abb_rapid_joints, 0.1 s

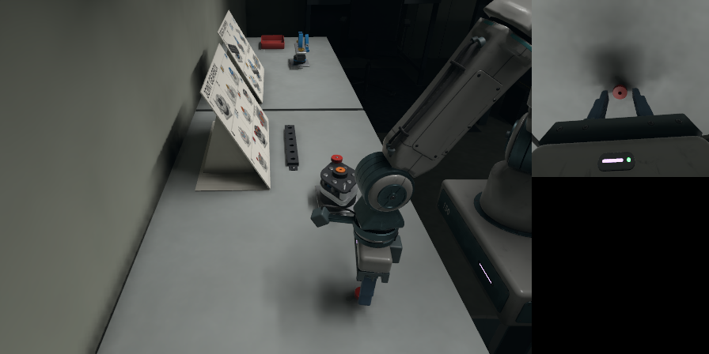R joints -50 28 -27 126 25 31 12, 415 186 29, 0 1 -100, -12 -99 -1, 43. Torso joints 483. Camera 572 650 563, 2 -84 -55, -100 -2 -1
MoveAbsJ [-50.3,27.9,-26.7,125.6,24.5,31.4,11.9], vmax, fine, tool0;
g_MoveTo 43.1;
Set_torso [482.9];

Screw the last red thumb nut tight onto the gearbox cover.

MoveAbsJ [-49.3,29.0,-25.6,125.8,25.5,30.0,11.0], vmax, fine, tool0;
